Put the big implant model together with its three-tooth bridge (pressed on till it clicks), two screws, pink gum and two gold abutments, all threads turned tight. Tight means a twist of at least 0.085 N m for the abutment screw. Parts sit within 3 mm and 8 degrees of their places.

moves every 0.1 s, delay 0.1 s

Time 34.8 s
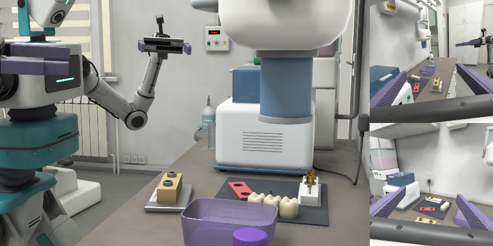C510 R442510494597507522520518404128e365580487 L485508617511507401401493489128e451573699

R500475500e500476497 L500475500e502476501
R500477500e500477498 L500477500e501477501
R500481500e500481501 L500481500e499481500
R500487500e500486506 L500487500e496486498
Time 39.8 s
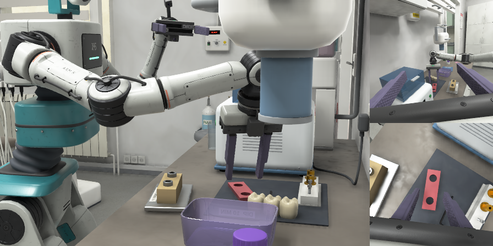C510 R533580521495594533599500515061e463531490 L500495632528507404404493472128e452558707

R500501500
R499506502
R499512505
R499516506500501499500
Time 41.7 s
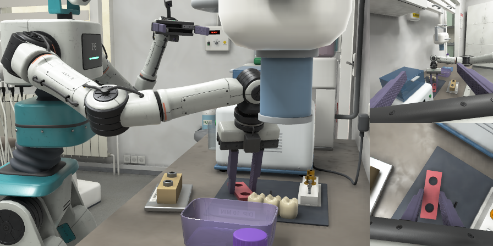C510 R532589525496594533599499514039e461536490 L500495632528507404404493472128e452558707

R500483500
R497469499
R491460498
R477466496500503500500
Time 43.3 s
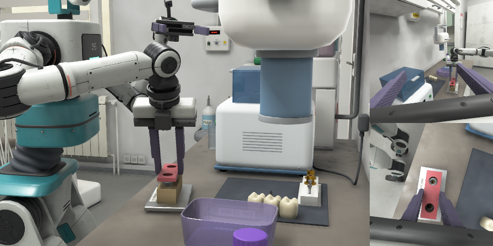C510 R490575515504594533600499490039e420523463 L500495632528507404404493472128e452558707

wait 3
R500500500
R500501500
R500503500
R500505500
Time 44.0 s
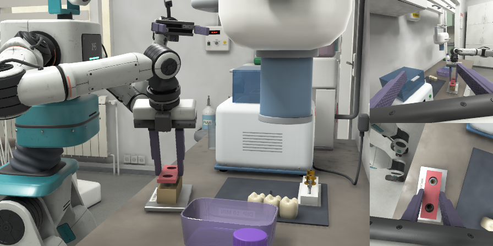C510 R490576516504594533600499490039e420523463 L500495632528507404404493472128e452558707

R500505500
R500506500
R500505500
R500503500
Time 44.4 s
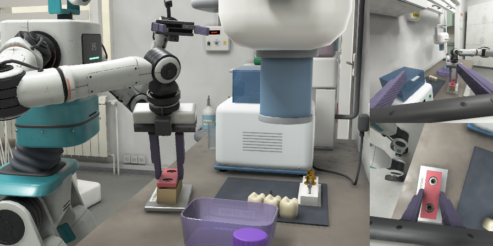C510 R490578516504594533600499490039e420524463 L500495632528507404404493472128e452558707

hold
hold
R500501500500500500516
hold
hold
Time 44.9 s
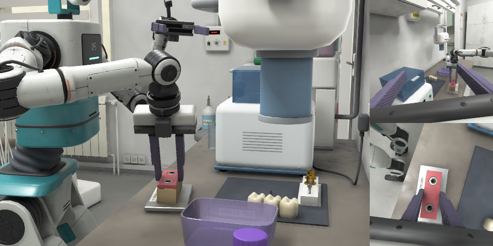C510 R490579516504594533600499490042e420524463 L500495632528507404404493472128e452558707

hold
R500496500
R500487500
R502476500500501500481
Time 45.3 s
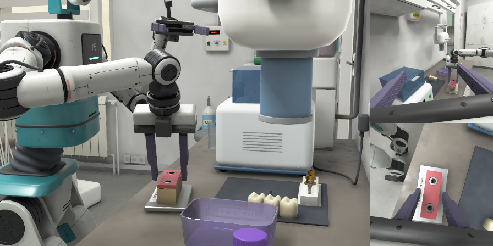C510 R490578515504594533600500490055e420524463 L500495632528507404404493472128e452558707

R506466501
R517467502499507500500
R535482503497518501500
R548496505497527501500
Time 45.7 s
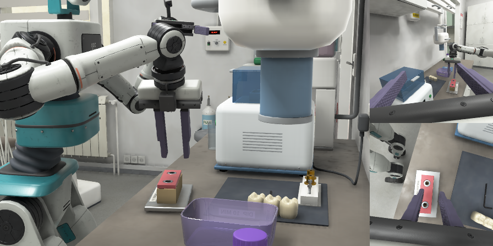C510 R496565516507595531598499481036e425524464 L500495632528507404404493472128e452558707

R555501506497530501500
R556502505498530500500
R557503505498530499500
R557504505499530498500
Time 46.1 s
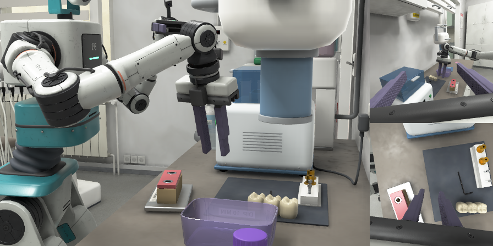C510 R520565518517596523580500440036e443528472 L500495632528507404404493472128e452558707

R558503505500530497500
R558503504500530496500
R557503504501530495500
R555504505502529494500
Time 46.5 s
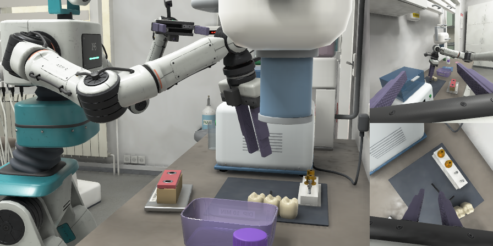C510 R545566521527595513546499411036e459528485 L500495632528507404404493472128e452558707

R551506504502528494500
R542510503502522495500
R529516501501511497500
R517517500500504498500
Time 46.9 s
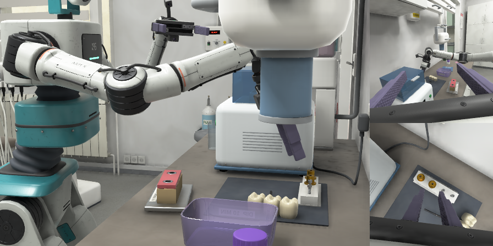C510 R565569523536593505511501401036e471527498 L500495632528507404404493472128e452558707

R508512500
R503507500
hold
hold
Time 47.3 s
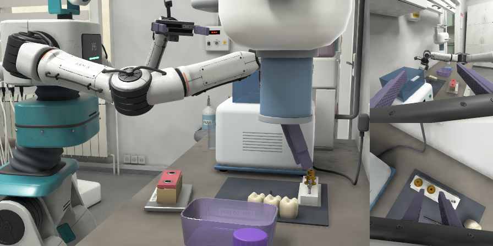C510 R568574523537593504509500400036e472528502 L500495632528507404404493472128e452558707

hold
R503506500
R505512500
R506516501
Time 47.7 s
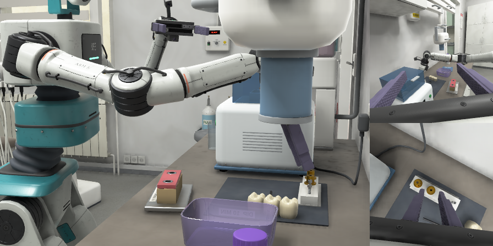C510 R569576523537593504510500400036e472528502 L500495632528507404404493472128e452558707

R506516501
R505514501
R504510500
R502505500
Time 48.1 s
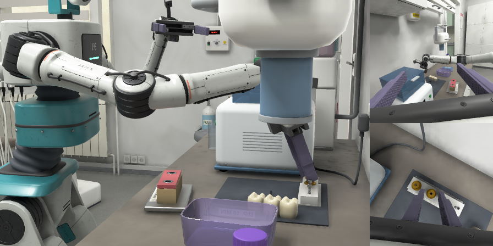C510 R572582524537593504510500400036e474530505 L500495632528507404404493472128e452558707

hold
hold
R500500500499500500475
hold
hold
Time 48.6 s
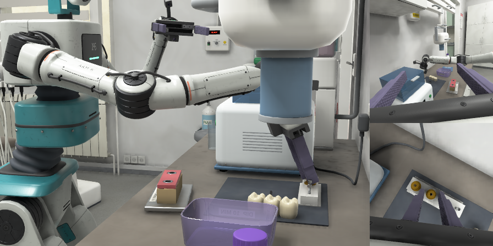C510 R572583523537593503510500400036e474530506 L500495632528507404404493472128e452558707

hold
hold
hold
hold
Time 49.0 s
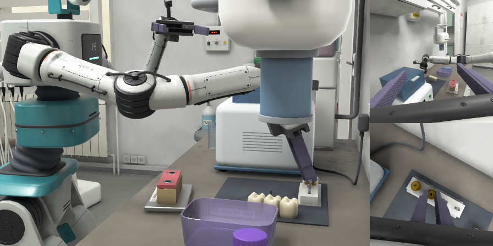C510 R572583523537593503510499400017e474530506 L500495632528507404404493472128e452558707

hold
R500492500
R499483500
R494471500500499500500
R486464500500498500500
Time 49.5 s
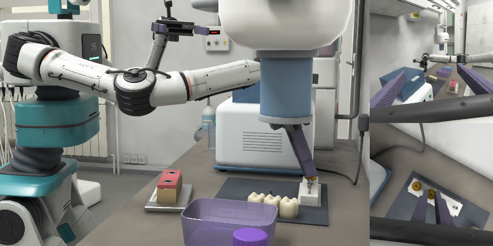C510 R571578524537593503510499400017e474528505 L500495632528507404404493472128e452558707

R471471499500493501500
R457485500500488501500
R450496500500487502500
R448500501500487502500
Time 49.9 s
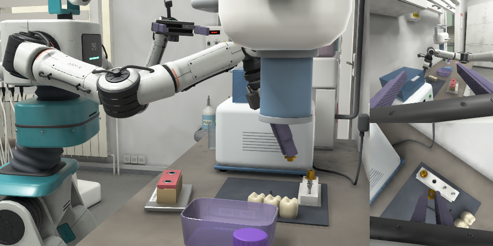C510 R557567523537593507522498402017e467528494 L500495632528507404404493472128e452558707

R447501501500486502500
R447501500500486502500
R448501501501487502500
R448500501501487501500
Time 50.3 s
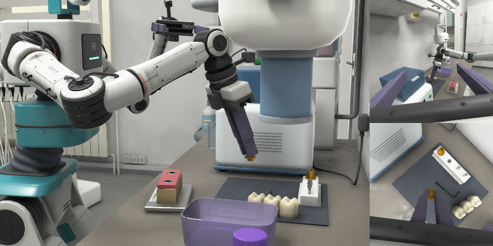C510 R534567524534593513541498409017e453531480 L500495632528507404404493472128e452558707

R447500501501486501500
R447500501501487501500
R448501501501487501500
R449501501501487500500
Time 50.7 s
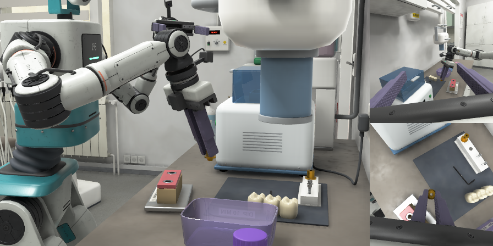C510 R511567524531593520558498419017e435528468 L500495632528507404404493472128e452558707

R455503501501488500500
R463506501500489501500
R477511501500493501500
R490515500
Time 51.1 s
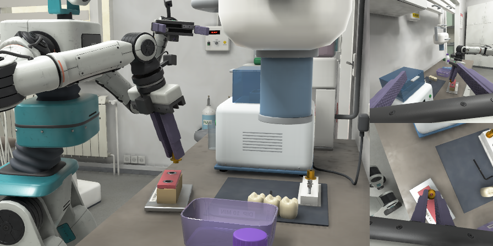C510 R493569524527593525571498430017e417520462 L500495632528507404404493472128e452558707

R497513500
R499507500
R500503500
hold
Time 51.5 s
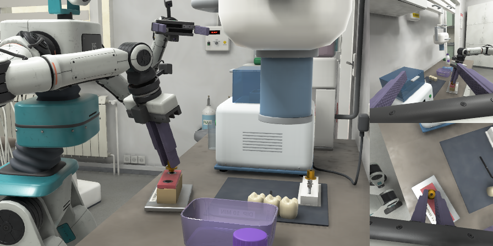C510 R491573524527593526572499430017e414519461 L500495632528507404404493472128e452558707

hold
hold
R500500500501506500500
R500500500501512500500
R500500500500515500500
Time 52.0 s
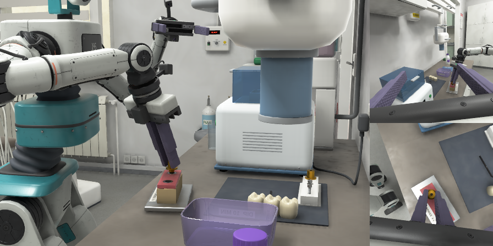C510 R491573524528593525569499428017e413518461 L500495632528507404404493472128e452558707

R500500500500517500500
R500500501500518500500
R500500500500517500500
R500500500500515500500
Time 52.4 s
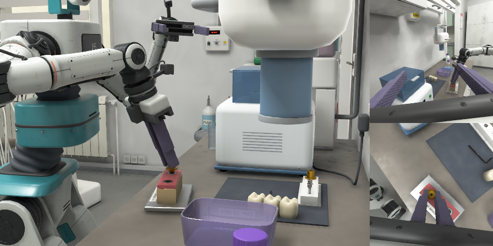C510 R491573524533593518548499412017e414519461 L500495632528507404404493472128e452558707

R500500500500512500500
R500500500500507500500
R500500500
hold
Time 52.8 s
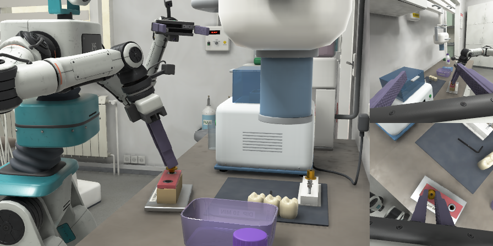C510 R491573524536593512532500405017e416521462 L500495632528507404404493472128e452558707

hold
hold
R500501500499500500500
R500502500
R500504500
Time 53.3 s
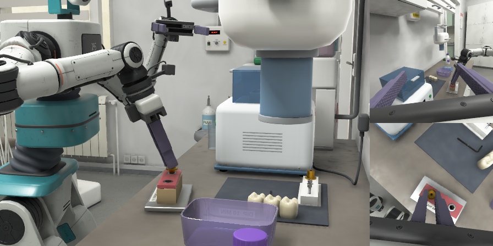C510 R491574524536593511532499405017e417522462 L500495632528507404404493472128e452558707

R500505500
R500505500
R500504500
hold
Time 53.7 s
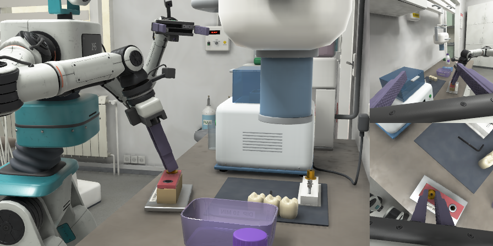C510 R491576524536593511532499405017e417522462 L500495632528507404404493472128e452558707

hold
hold
R500501500500500501517
hold
hold
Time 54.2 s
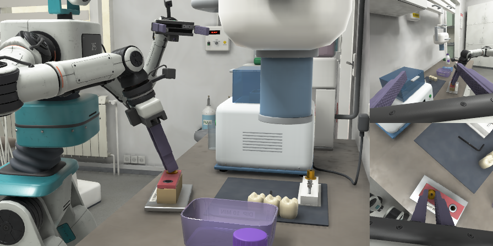C510 R491576524535593511532499405019e417522462 L500495632528507404404493472128e452558707

hold
R500498500
R500491500
R502482500
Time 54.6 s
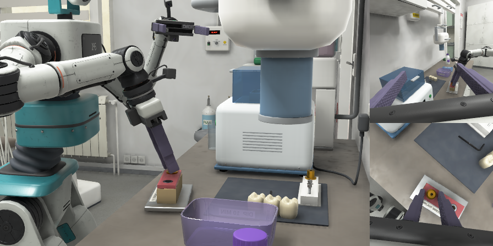C510 R491575524535593511532499405034e417522462 L500495632528507404404493472128e452558707

R512474501500501499500
R525471503500502499503
R539482505500503500500
R550496506500504500500
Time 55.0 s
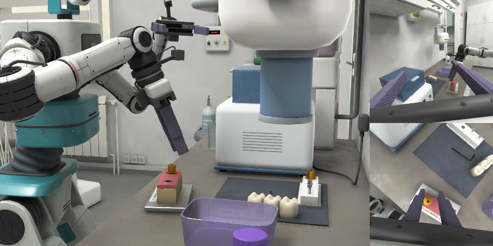C510 R499564525536593510530499405034e425525464 L500495632528507404404493472128e452558707

R554503506500505499500
R554503507500505499500
R554503507500505499500
R555503506500505499500
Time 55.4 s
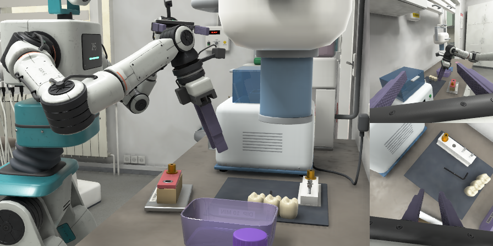C510 R523565528536593508523500403037e445532475 L500495632528507404404493472128e452558707

R555503506500505498500
R555502506500505498500
R555502506500505499500
R554503506500505498500
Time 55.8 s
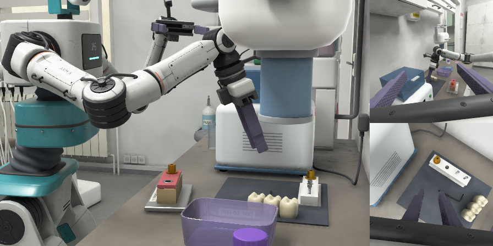C510 R547566531537593506516500401037e461532488 L500495632528507404404493472128e452558707

R550506505500504498500
R545508503500504498500
R533513502
R521517501
